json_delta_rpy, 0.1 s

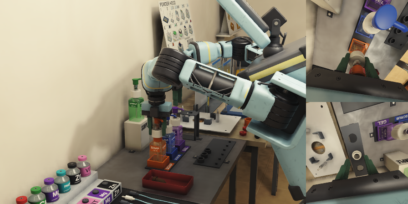R 573 -299 955, -1 0 -100, 1 100 0, 42. L 532 42 927, 0 -1 -100, -99 -14 0, 43. Base. Camera -61 1424 1491, 39 -88 -28, -92 -40 -2

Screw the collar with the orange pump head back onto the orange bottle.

{"left": {"position": {"x": -0.8, "y": 0.5, "z": -2.4}, "grip": 0.30}}
